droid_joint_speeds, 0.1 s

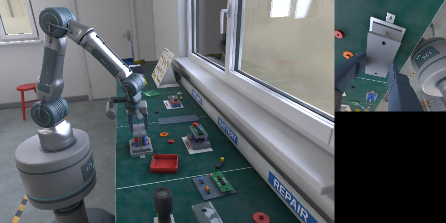R joints 10 14 123 19 57 -127, 406 4 112, -16 31 -94, -96 -26 8, 57. Torso joints 64. Base. Camera 647 -1026 629, -7 92 -39, 100 5 -5

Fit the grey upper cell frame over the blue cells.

[0.00, 0.02, 0.02, 0.01, -0.04, -0.01, 0.49, 0.000, 0.000, 0.000, 0.00]
